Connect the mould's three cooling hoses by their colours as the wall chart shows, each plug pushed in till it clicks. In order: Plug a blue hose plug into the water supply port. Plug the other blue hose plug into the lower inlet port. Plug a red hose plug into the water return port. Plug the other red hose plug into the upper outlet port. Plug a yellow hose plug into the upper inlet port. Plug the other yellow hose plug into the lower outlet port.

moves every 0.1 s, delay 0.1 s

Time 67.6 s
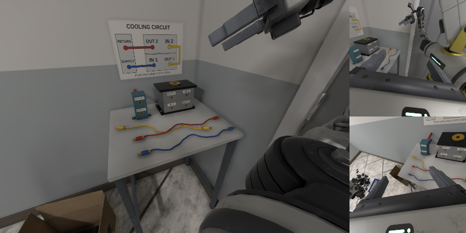C532 R524504331424554537550512586110e603536304 L436516258584507553552512415110e398577198 E453532

hold
R500498500 L500498500
R500493500e500493500 L500493500e500493500
R500487500e501486499 L500486500e501486499
R500481500e501480499 L500481500e501480499
R500476500e499476502 L500476500e499477501
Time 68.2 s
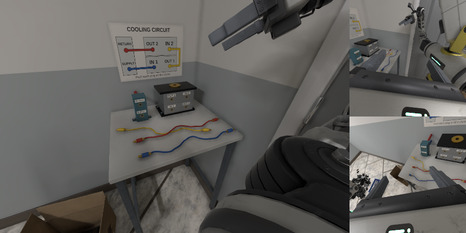C532 R524505331424554537550512586110e603537304 L436515258584507553552512415110e398577198 E453532

R500473500e497475505 L500473500e497475502
R500476500e498477504 L500476500e498477501
R500479500e499480501 L500480500e500480500
R500480500e500480500 L500480500e500481500
R500482500e501481499 L500481500e501482500
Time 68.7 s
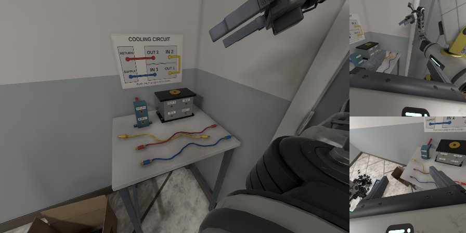C532 R524503331424554537550512586110e602535305 L436514258584507553552512415110e397575199 E453532

R500480500e500480499 L500480500e501480500
R500479500e500479499 L500479500e500479499
R500480500e500479499 L500480500e500480499
R500480500e500480499 L500481500e500481500
R500481500e500481500 L500481500e500481500
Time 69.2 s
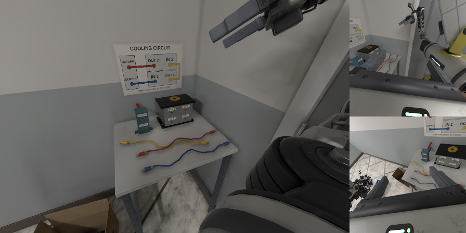C532 R524503331424554537550512586110e602535305 L436514258584507553552512415110e398576199 E453532

R500483500e501482498 L500483500e501482499
R500488500e503485494 L500488500e503487498
L500495500e502494498
R500499500 L500499500e501499499
hold
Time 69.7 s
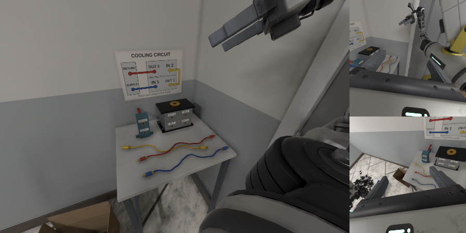C532 R524505331424554537550512586110e603537303 L436516258584507553552512415110e398577198 E453531

hold
hold
R484500492498496499460 L500500501498498500460
R468501485495493499460 L499501503496497501460
R460502483493491498460 L498501505495496501460
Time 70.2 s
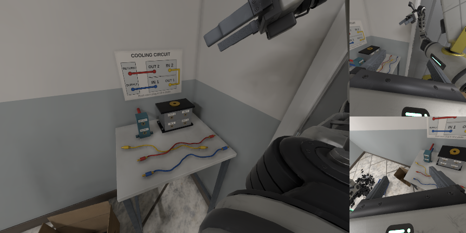C532 R517505328423556531546515588077e600534309 L436516258583509555554509416110e398576198 E453532

R460502483492490497483e460494553 L498501506494495501500
R460502483491489498500 L499502506494494501500
R453502480488486497500e430499557 L498503507492493502480
R445502474484483494500e425494548 L497503508490491502500
R441502471481481492500e429491534 L496503508489490501500
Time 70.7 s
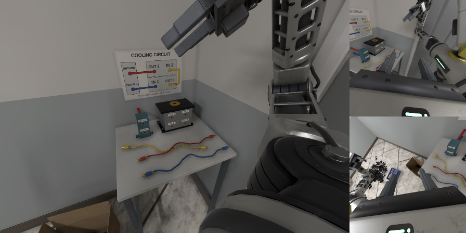C532 R492506317424564499525532591060e568531338 L435517262575520563564500423060e394571194 E453532

R443503472479480491500e434496523 L496504508489489501500
R452503476476480491500 L497504509489488501500
R463503481474481491500 L497505508489487501500
R473501486473481491500 L497506507489487501500
R481500490472481491500 L497506507489487501500
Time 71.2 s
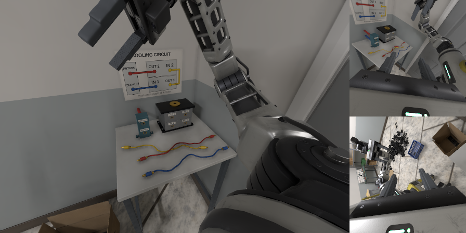C532 R468508305447562443503569572060e538533345 L433520266559536572580486442060e390562190 E453532

R486500493471482491500 L496506507489487500500
R490501496471482490500 L497507506490486500500
R492501497471481490500 L498509505490486500500
R494501499471481491500 L497509505490487499500
R496501501470482491500 L497510504490487499500
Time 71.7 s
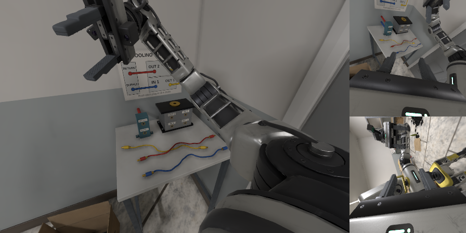C532 R463508303484524404501597525060e522545344 L432524270540551577592476468060e388553189 E453532

R499502504470482491500 L498512504490486499500
R502503506470481492500 L498513504490486499500
R503504508470481492500 L498514503490486499500
R505505511470481493500 L498515503491486499500
R507506514469481494500e488540480 L499517503491486498500
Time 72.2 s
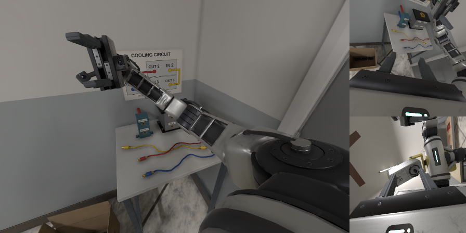C532 R463510307519467407517594470060e513563337 L430532272521564574596471499060e387547190 E453532

R509507516468480495500e490542476 L499518502490486498500
R510509519468480495500 L498519502490486498500
R511511521469480496500 L499520502491486498500
R512514523469480498500 L500521502491486499500
R513516525468481499500 L499522501491486499500
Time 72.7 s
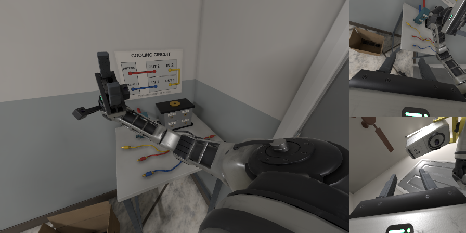C532 R469515318541421455543561433060e511584323 L430543273504576564591470530060e387544196 E453532

R514519527468481500500 L499523501491486499500
R514522527468480501500 L500524501491485499500
R514525528467480502500 L500525502492485499500
R514529528467481504500 L500526502492485499500e500495509
R513533527468481506500 L501527501492485499500e501489509
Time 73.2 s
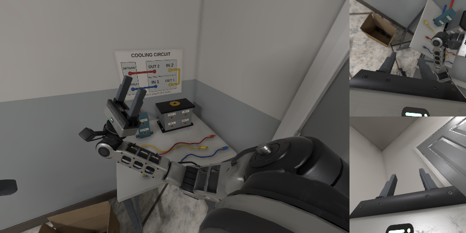C532 R477528333547416526569518430060e517601305 L429557274490586550577475558060e388542203 E453532

R513536526468481507500 L501527501493485500500e502489511
R513539525467482508500 L501528501493485500500e503492513
R511543522467483509500 L501530501494484501500e503493514
R510546518468484511500 L501531501495484501500e504493516
R509549515469485513500 L502531501495484502500e505494518
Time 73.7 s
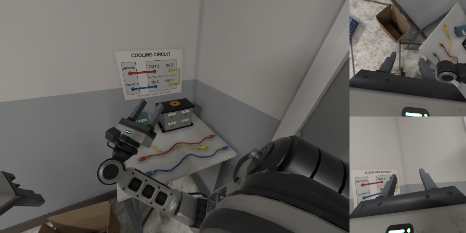C532 R483551346539458582589494455060e523609285 L430573275476591534556484581060e389538210 E453532

R507550511469487514500 L502532501496484502500e507499520
R505552506469488515500e506504476 L503534501497484503500e508502521
R501554501469489515500e509503491 L503535501498484504500e510502523
R500556497469492516500e510501498 L504535502500484505500e511507524
R501557493469494517500e509501497 L505536502501484505500e513508525
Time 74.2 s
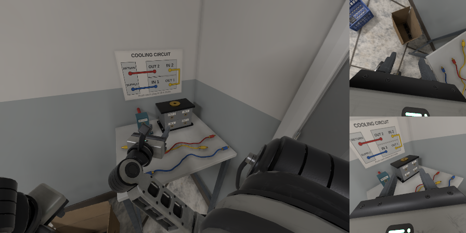C532 R486580348522521595597502477060e528611275 L431592275462590520529491595060e394539222 E453532

R501557490468496517500e508501493 L505538501502484506500e515509525
R502557488468499517500e506501491 L505538501504485507500e516517524
R502553486470501516500e505501491 L505535501505487507500e516523519
R502546486474502513500e505501493 L505531501506489506500e514523515
R502535488480502510500e502500492 L505524501506492504500
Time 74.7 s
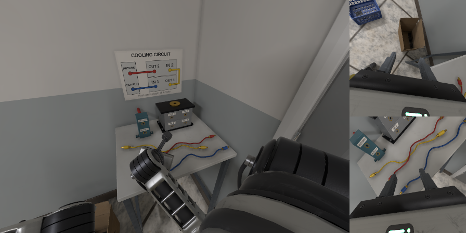C532 R487609342506573568595518473060e532612271 L434612276446583514504486599060e403548234 E453532

R501524492486502507500e499500492 L504516501504495503500
R500514495491502504500 L502509501502498502500
R500506498 L501504500
hold
hold
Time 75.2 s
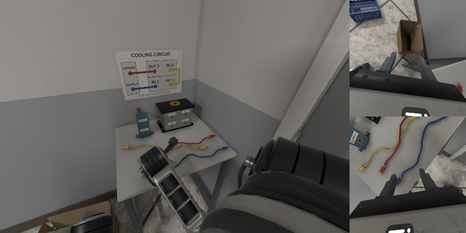C532 R487617339502582557592520468060e531612268 L435617276443581515500482598060e405552236 E453532

hold
Re503500503
Re508500509
hold
hold
hold
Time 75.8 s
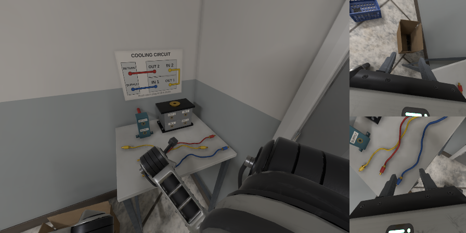C532 R487617339502582557593520468060e533612271 L435617276443581515500482598060e405552236 E453532

B500500499
B500500493
B500500483
B500500472
R501500500 L500500501 B500500462
B500500454
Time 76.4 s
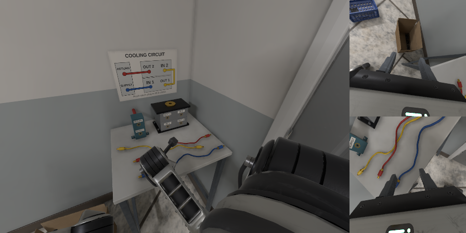C532 R487617339502582557593520468060e533612271 L435617276443581515500482598060e405552236 E453532

R501500500e503501503 L501500501 B500500446
B500500439
R501500500 B500500433
B500500428
B500500425
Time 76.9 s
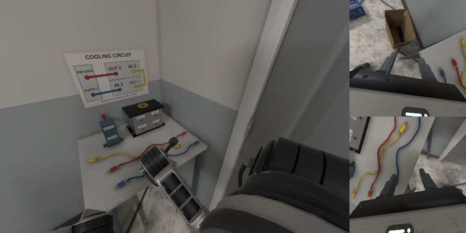C532 R488616339502582557593520468060e536612271 L435617277443581515500482598060e406552239 E453532

B500500422
B500500421
B500500422
B500500425
R500500500 B500500428
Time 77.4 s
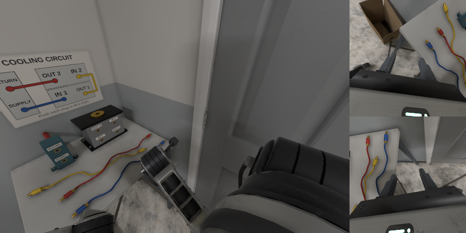C532 R488616339502582557593520468060e536612271 L435617277443581515500482598060e406552239 E453532

B500500432
B500500437
B500500444
B500500452
B500500460
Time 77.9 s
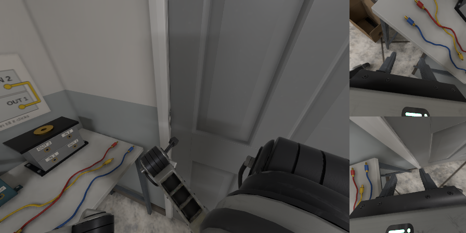C532 R488616339502582557593520468060e535612271 L435617277443581515500482598060e405552238 E453532

R499500500 L500500500501500500500 B500500470
B500500480
L499500499 B500500490
R499500500 B505500497
B519500501
